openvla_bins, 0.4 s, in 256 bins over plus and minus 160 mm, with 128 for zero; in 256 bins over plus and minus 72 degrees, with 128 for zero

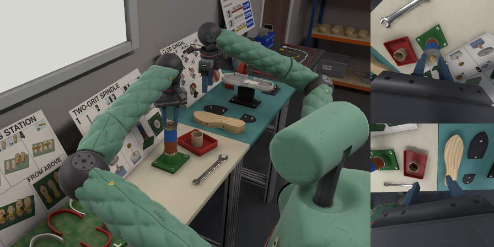R 88 -148 1460, -1 86 50, 33 -47 82, 66. L -54 -7 1310, -1 86 50, -96 14 -25, 30. Camera 1681, 1 -86 -50

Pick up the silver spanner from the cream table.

128 128 128 128 128 128 153 128 126 127 129 56 86 70
